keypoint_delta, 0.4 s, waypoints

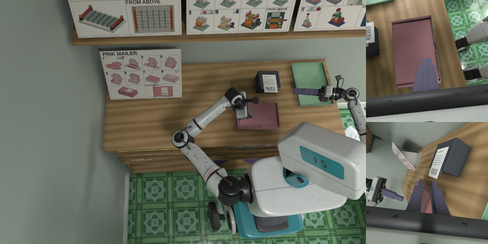R 612 1266 661, -92 30 24, 36 91 21, 18. L 355 1273 520, 50 87 -1, -3 0 -100, 0. Base. Camera 2203, 0 93 36, 100 0 0

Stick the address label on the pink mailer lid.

R456485531496492484489496466 L500500500500500496500500505 B500500500
